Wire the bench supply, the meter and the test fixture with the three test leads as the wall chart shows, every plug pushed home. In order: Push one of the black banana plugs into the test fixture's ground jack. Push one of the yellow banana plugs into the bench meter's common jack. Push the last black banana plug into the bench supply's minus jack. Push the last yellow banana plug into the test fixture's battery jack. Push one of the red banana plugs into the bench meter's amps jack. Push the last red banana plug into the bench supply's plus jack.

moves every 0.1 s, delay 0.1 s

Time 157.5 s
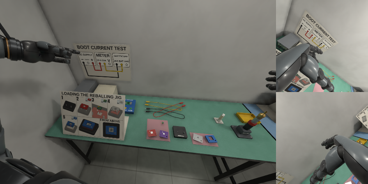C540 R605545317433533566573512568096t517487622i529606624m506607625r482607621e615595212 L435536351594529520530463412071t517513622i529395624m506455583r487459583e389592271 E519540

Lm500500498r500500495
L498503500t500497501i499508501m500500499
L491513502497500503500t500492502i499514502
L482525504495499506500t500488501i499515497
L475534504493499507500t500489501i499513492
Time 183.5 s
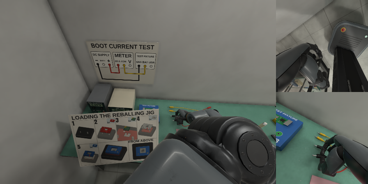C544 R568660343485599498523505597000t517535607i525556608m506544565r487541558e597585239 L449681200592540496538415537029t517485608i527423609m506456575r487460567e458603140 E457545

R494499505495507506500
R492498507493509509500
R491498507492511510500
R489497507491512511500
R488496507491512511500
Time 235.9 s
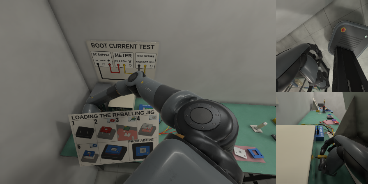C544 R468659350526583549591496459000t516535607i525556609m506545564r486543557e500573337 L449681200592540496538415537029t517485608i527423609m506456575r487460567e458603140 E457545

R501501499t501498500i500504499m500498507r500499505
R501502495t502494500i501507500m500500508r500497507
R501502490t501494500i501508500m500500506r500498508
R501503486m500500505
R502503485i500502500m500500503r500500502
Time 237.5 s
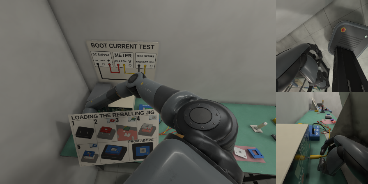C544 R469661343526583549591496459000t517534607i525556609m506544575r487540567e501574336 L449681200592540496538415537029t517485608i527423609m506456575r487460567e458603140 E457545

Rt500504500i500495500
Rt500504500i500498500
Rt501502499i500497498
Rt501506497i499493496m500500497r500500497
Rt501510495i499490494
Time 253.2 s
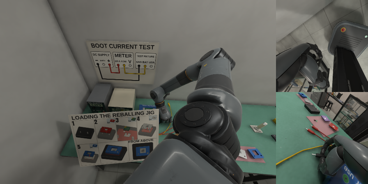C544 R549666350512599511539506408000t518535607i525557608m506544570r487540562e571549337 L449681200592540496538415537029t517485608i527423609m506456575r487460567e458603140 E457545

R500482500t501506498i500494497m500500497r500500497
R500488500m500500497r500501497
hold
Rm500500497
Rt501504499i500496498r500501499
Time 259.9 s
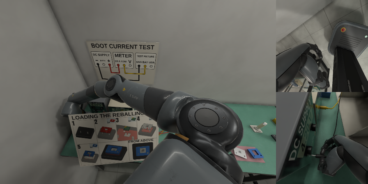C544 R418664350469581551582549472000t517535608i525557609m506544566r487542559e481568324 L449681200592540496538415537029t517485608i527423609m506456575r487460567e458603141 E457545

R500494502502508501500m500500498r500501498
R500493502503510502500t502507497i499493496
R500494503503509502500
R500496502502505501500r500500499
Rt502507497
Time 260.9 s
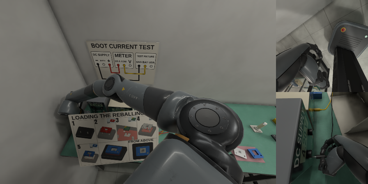C544 R418660351476578558576552462000t516535607i525557608m506544564r486543556e480567323 L449681200592540496538415537029t517485608i527423609m506456575r487460567e458603140 E457545

R500503502
R500503501t502506497i499494497
R500503501t502503499i500496499
R500503501i500497499m500500501r500500501
R500503499m500500502r500499502
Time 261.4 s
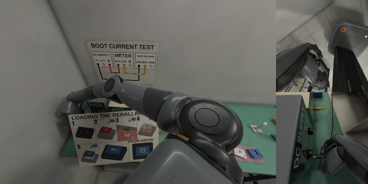C544 R418662352476578558576552462000t516535607i525556609m506544564r486543556e480568322 L449681200592540496538415537029t517485608i527423609m506456575r487460567e458603140 E457545

R500503498i500496498
R500503497500497500500t502504498
R500503497499494500500m500500499
R500503497499494500500t502505498i500495498r500501499
R500503499499494500500
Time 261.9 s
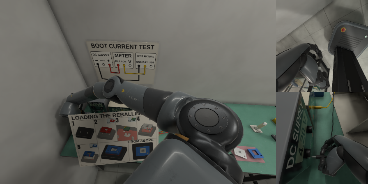C544 R418663350473578556578552465000t516535607i525556609m506544565r487542558e480568322 L449681200592540496538415537029t517485608i527423609m506456575r487460567e458603140 E457545

Rm500501499
Rr500500499
hold
hold
R501498499499504502500
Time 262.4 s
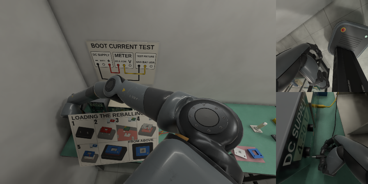C544 R417664350470579554580552469000t516535608i525556609m506545564r486543557e481568323 L449681200592540496538415537029t517485608i527423609m506456575r487460567e458603140 E457545

R501497499499507503500
R500498501499505502500
R500499502
R500500502
hold
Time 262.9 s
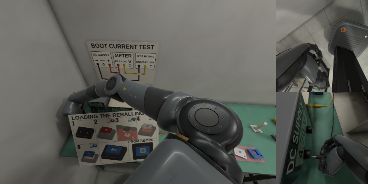C544 R418663350472579555576553463000t516535608i525556609m506545564r486543556e482568324 L449681200592540496538415537029t517485608i527423609m506456575r487460567e458603140 E457545

R500498502
R500497502
R500497502i500495497
R500497502500501500500t502506497i500494496
R500495502500503501500t502507497
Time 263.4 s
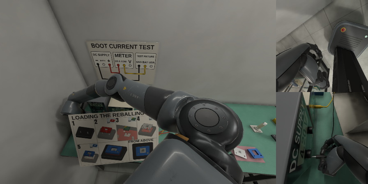C544 R418663351472579555576553463000t516535608i525556609m506545564r486543556e482567324 L449681200592540496538415537029t517485608i527423609m506456575r487460567e458603141 E457545

R500494502500505501500i499493497
R501494503500505501500
R501495503499505501500
hold
R501499503500502500500
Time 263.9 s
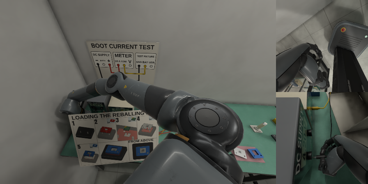C544 R418660351475579556572554457000t516535608i525556609m506545564r486543556e482566325 L449681200592540496538415537029t517485608i527423609m506456575r487460567e458603141 E457545

R500499503
R500499503
hold
hold
R501501502
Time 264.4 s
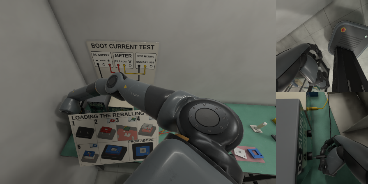C544 R418660351475579556572554456000t515535608i525556609m506545564r486543556e482566325 L449681200592540496538415537029t517485608i527423609m506456575r487460567e458603141 E457545

R501503501
R501505501
R500506502
R500506502
R501505502
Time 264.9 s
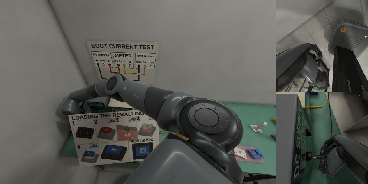C544 R418662351476579556572554456000t515535608i525556609m506545564r486543556e482568324 L449681200592540496538415537029t517485608i527423609m506456575r487460567e458603141 E457545

R501505503
R501504503
R501503503
R501503503
R500502501
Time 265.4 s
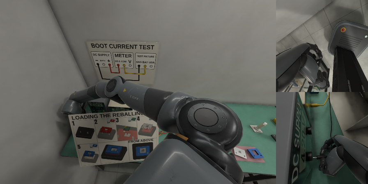C544 R418664352475579556572554456000t515535607i525556609m506545564r486543556e482570323 L449681200592540496538415537029t517485608i527423609m506456575r487460567e458603141 E457545

R500502498
hold
Rt503505498i500495497
Rt503504499i500497498
Rm500499501r500500501
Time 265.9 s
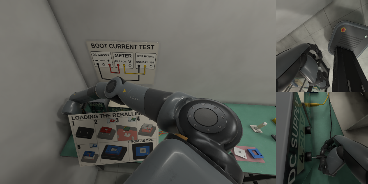C544 R418665351476579557572554456000t515535608i525556609m506545564r486543556e481570323 L449681200592540496538415537029t517485608i527423609m506456575r487460567e458603140 E457545

Rm500499502r500499502
R500499499502498500500t502504498
R500499499504496499500
R500499500506494499500
R499499500506494499500
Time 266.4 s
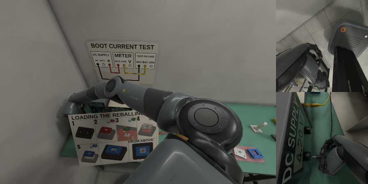C544 R418665351474577559574555461000t516535608i525556609m506544566r487542558e481569323 L449681200592540496538415537029t517485608i527423609m506456575r487460567e458603140 E457545

hold
R500500500501499500500
hold
hold
R500499500
hold
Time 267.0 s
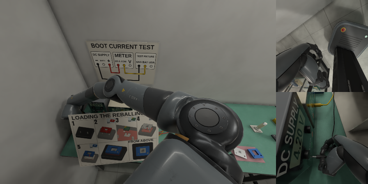C544 R418664351471574561576556467000t516535608i525556609m506544566r487542558e481568323 L449681200592540496538415537029t517485608i527423609m506456575r487460567e458603140 E457545

R499499500
hold
R499500501
R499499502
R500498502
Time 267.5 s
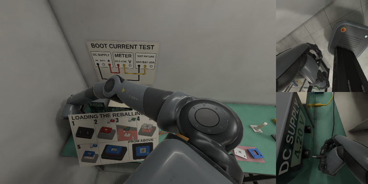C544 R417664351471574561576556467000t516535608i525556609m506544566r487542558e480568323 L449681200592540496538415537029t517485608i527423609m506456575r487460567e458603140 E457545

R500497502t501504499i500495498m500500501r500500501
R500497502t501504498
R500496503t501505498i500494497m500500499r500501499
Rt501506498m500500498
Rt501506497i499493496r500501498
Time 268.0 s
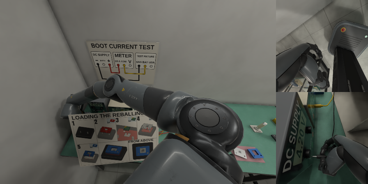C544 R417663351471574561576556467000t516536608i525557609m506544566r487542559e481567323 L449681200592540496538415537029t517485608i527423609m506456575r487460567e458603140 E457545

Rt502507497i499492496m500501498
hold
hold
R500499500
R500499499501500500500
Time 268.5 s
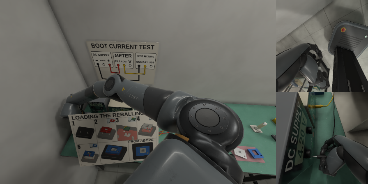C544 R417663351472574561576556467000t515536607i525557610m506545563r486543557e481567323 L449681200592540496538415537029t517485608i527423609m506456575r487460567e458603141 E457545

R500501498504500500500t502506497i499493496
R500502498506500499500t502503498i500495497
R499502499508500499500t502503499i500496498m500499501
R500502500508500500500m500499502r500499501
R500502501505500500500m500499502r500499502
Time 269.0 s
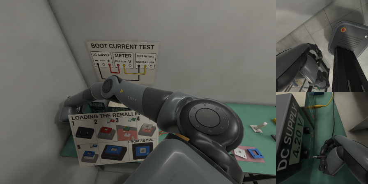C544 R417663351472569567576558471000t515535608i525556609m506545564r486543557e479567321 L449681200592540496538415537029t517485608i527423609m506456575r487460567e458603140 E457545

R500501502m500500502
R501500502
hold
hold
R500499500
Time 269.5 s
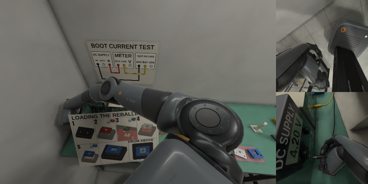C544 R417663352472566570576559474000t515535608i525556610m506545566r487542559e478568320 L449681200592540496538415537029t517485608i527423609m506456575r487460567e458603140 E457545

R500499499
R501499499
R502499499
R501499500
hold
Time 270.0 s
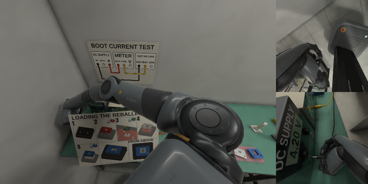C544 R418663351472566570576559474000t515535608i525556610m506545566r487542559e478567320 L449681200592540496538415537029t517485608i527423609m506456575r487460567e458603140 E457545

hold
hold
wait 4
R500499501
hold
R500498501
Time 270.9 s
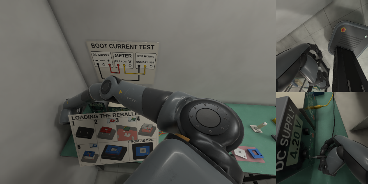C544 R418663351472566570576559474000t515535608i525556610m506545566r487542559e478567320 L449681200592540496538415537029t517485608i527423609m506456575r487460567e458603140 E457545

R500498501
R500498501
R501498501
R501498501
hold
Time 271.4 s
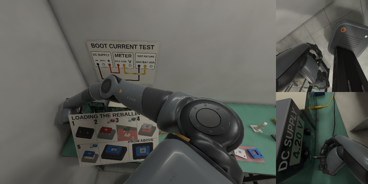C544 R418662352472566570576559474000t515535608i525556610m506545566r487542559e479566321 L449681200592540496538415537029t517485608i527423609m506456575r487460567e458603140 E457545

hold
hold
hold
R500497501494502501500
R500493501488505502500
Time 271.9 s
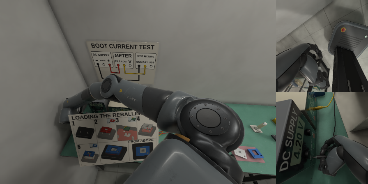C544 R418662352472567569576559473000t515535608i525556610m506545566r487542559e479566321 L449681200592540496538415537029t517485608i527423609m506456575r487460567e458603140 E457545

R500493502486505502500t503504498i500495497
R500494503486505502500t503505498
R501496502491503501500t503506497i500494496m500500499r500500499
R501499502t502507497i499493496m500500498r500501498
hold
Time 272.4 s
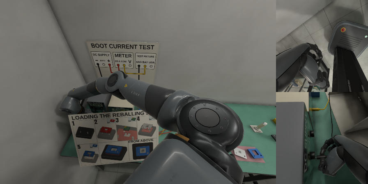C544 R418659352475579556572554456000t516535608i525556610m506545566r487542558e483565326 L449681200592540496538415537029t517485608i527423609m506456575r487460567e458603140 E457545

Rt502508496i499492495
Rt503508496m500500499
hold
R501500503
R501500504
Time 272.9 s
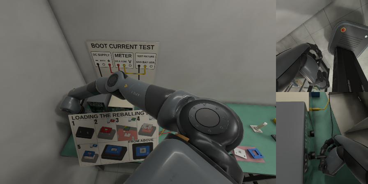C544 R418659352475579556572554456000t516535608i525556610m506545564r486543557e483566326 L449681200592540496538415537029t517485608i527423609m506456575r487460567e458603141 E457545

R501501505
R501501506
hold
hold
hold
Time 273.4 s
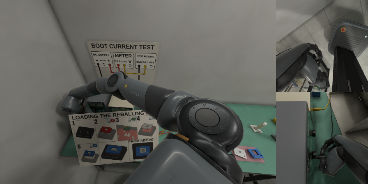C544 R418659353475579556572554456000t515535607i525557610m506545564r486543557e483566326 L449681200592540496538415537029t517485608i527423609m506456575r487460567e458603141 E457545

R501500501
R501501499t503504498i500496497m500500502r500499502
R500502495t502498499i500502498m500499507r500499505
R500504491t502494500i501507499m500499508r500497507
R499506486t502494500i501508500m500500507r500498507
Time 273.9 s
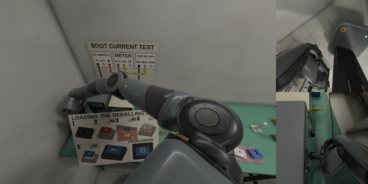C544 R418659352475579556572554456000t517534607i525558609m506544568r487542561e483566325 L449681200592540496538415537029t517485608i527423609m506456575r487460567e458603140 E457545

R498507485t500495501m500501507r500499505
R498505490i500502500m500501506
R499501496
Rm500500501
Rm500500498
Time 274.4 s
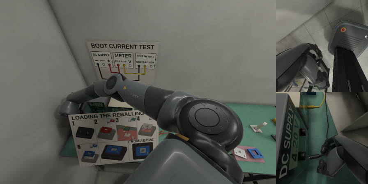C544 R417662347475579556572554456010t517528608i526565609m506544577r487540567e482567324 L449681200592540496538415537029t517485608i527423609m506456575r487460567e458603140 E457545

Rt500501500
Rt500505499i499495500
hold
Rt500503500i499495500
Ri499495500
Rt500501500i499495500
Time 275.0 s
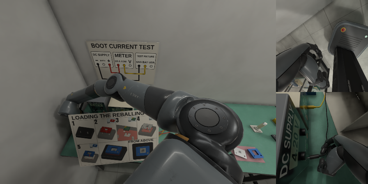C544 R417662347475579556572554456003t517532607i525560609m506544575r487540567e482567324 L449681200592540496538415537029t517485608i527423609m506456575r487460567e458603140 E457545

Rt500502500i499495500
Rt500504500i499495500
Rt500504500i499495500
Rt500504500i500497500
R500500500t501502499i500497498m500500499
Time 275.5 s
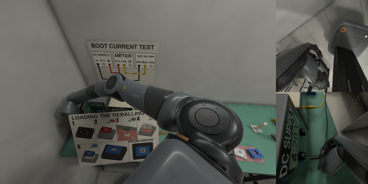C544 R417662347475579556572554456000t517535608i524553610m506544575r487540567e482567324 L449681200592540496538415537029t517485608i527423609m506456575r487460567e458603140 E457545

Rt501507497i499493496m500500497r500500497
Rt502510495i499490494
Ri499490494m500500497r500500497
Rm500500497r500500497
R501500501m500500497r500500497
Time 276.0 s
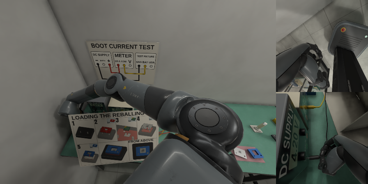C544 R417662347475579556572554456000t517537607i524551609m506544572r487540564e482567324 L449681200592540496538415537029t517485608i527423609m506456575r487460567e458603140 E457545

Rt501506497i499493496m500500497r500500497
R500500503t501504498i500496497m500500497r500500497
R500500505m500500497
R500500506i500495497m500500497r500501498
R501500507t502506498i500494497m500500497r500501498
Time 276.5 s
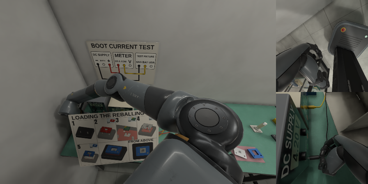C544 R417662348475579556572554456000t516537607i524552609m506544567r487540559e482567324 L449681200592540496538415537029t517485608i527423609m506456575r487460567e458603141 E457545

R501500508t502507497i499493496
R501501510i499492496m500501498r500501499
R501501511t502508496i499491495
R502500512t503509496i499490494r500501499
R502500513i499490495
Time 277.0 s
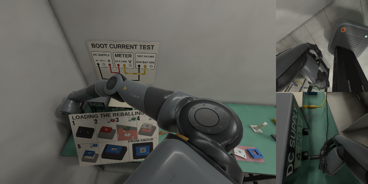C544 R417662350475579555572554456000t516538607i524552609m506545564r487542557e482568325 L449682201592540496538415537029t517485608i527423609m506456575r487460567e458603141 E457545

R502500511
hold
R502501511
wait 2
R501501508
R501501505
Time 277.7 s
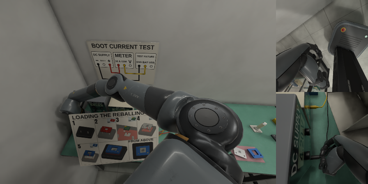C544 R418661351475579555572554456000t516538607i524552608m506545563r486542556e482568325 L449682201592540496538415537029t517485608i527423609m506456575r487460567e458603141 E457545

R501501506
R501501509
R501501511
R502501513
R502500514
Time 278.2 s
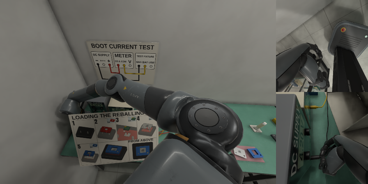C544 R417661350475579555572554456000t516538607i524551609m506545563r486542556e482568325 L449682201592540496538415537029t517485608i527423609m506456575r487460567e458603141 E457545

hold
hold
R502501512
hold
hold
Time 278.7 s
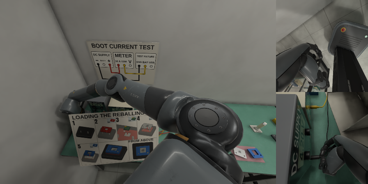C544 R417661351475579555572554456000t516538607i524551608m506545563r486542556e482568325 L449682201592540496538415537029t517485608i527423609m506456575r487460567e458603141 E457545

R502502505
R501501500
R501501499
R501501499
hold
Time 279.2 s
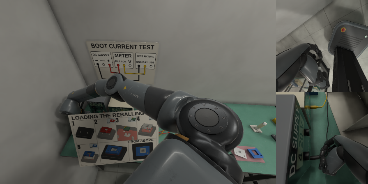C544 R417661350475579556572554456000t516538607i524551609m506545563r486542556e482567324 L449681200592540496538415537029t517485608i527423609m506456575r487460567e458603140 E457545

R500501500
R500501500
Rt502508497i499492495
Rt502505498i500495497
Rt502504499i500496498
Rt502503499i500498498m500499501r500500501
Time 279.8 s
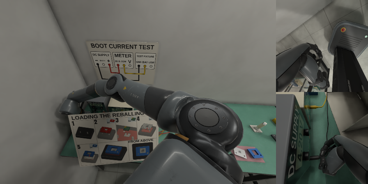C544 R417662350475579556572554456000t516537607i524550609m506545563r486542556e482567324 L449681200592540496538415537029t517485608i527423609m506456575r487460567e458603140 E457545

Rt502498500i501504499m500499505r500499504
R501501500t501492500i501512500m500498508r500499505
Rt501490501i501514500m500500506r500498507
Rt500491501i501512500m500500506r500499507
Rt501496500i501508500m500500504
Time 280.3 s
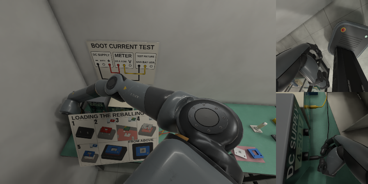C544 R418662350475579556572554456006t517530608i525561609m506544570r487541562e482568324 L449681200592540496538415537029t517485608i527423609m506456575r487460567e458603140 E457545

Rt500499500m500500503
hold
R502494497t500501500
R505484491501500500500
R508477489497501500500i500499500
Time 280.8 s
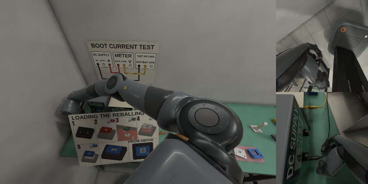C544 R418661349475579556572554456013t517527608i526569609m506544575r487540567e483566325 L449681200592540496538415537029t517485608i527423609m506456575r487460567e458603140 E457545

R511476491490504501500i500498500
R514474495484505501500i500497500
R517472496482504502500
R514477497486503502500
R506489499
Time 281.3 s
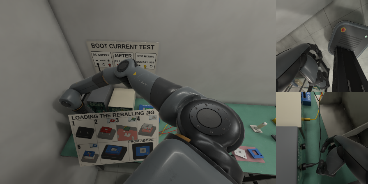C544 R424647344476588541568546443011t517527608i526566609m506544575r487540567e493557336 L449681200592540496538415537029t517485608i527423609m506456575r487460567e458603140 E457545

R501498500498500499500
hold
hold
R518486497496498500500e516487511
R536473496492495499500e536476518
